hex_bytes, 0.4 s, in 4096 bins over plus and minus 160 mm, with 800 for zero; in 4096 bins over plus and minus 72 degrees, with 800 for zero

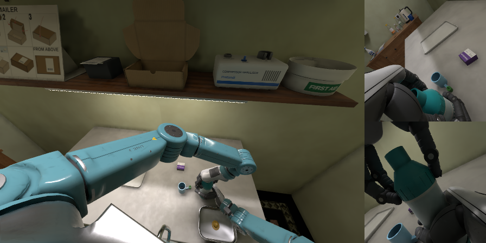R 76 666 263, -94 27 18, 19 2 98, 0, tips 15 36 121, 20 54 121, 5 44 120. L 116 584 253, 1 100 0, 100 -1 5, 45, tips 22 -15 124, 20 -76 125, 3 -74 125. Base. Camera 1514, 0 64 77, 100 0 0

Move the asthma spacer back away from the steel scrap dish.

800800800800800800FFF8008008008008008008008008008047FB80A80A80D82CB1A7D57F7801800800800800800800800800800
